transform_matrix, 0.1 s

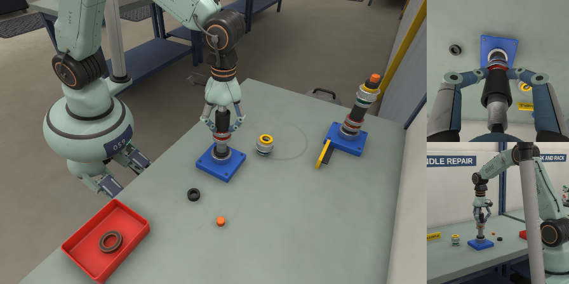R 473 24 162, 0 0 -100, 46 89 0, 36, tips 0 -26 145, 20 13 144, -25 13 145. Base. Camera 708 -458 597, -35 64 -68, 88 48 0
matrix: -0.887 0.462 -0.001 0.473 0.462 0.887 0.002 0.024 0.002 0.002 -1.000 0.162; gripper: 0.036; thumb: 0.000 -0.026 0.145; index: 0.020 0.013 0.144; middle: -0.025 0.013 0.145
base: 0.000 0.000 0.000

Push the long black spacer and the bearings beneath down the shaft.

matrix: -0.886 0.463 -0.003 0.473 0.463 0.886 0.005 0.024 0.005 0.003 -1.000 0.164; gripper: 0.037; thumb: 0.000 -0.027 0.145; index: 0.021 0.013 0.143; middle: -0.026 0.014 0.145
